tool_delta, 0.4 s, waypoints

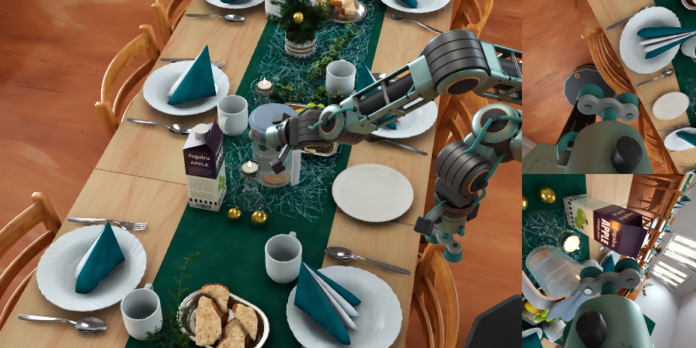R -27 1152 1251, -66 58 48, -72 -68 -16, 40. L 303 1029 843, 0 100 0, -51 0 86, 40. Camera 1390, -1 71 70, 100 1 0

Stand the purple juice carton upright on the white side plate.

R541520534478504550500 L500500500
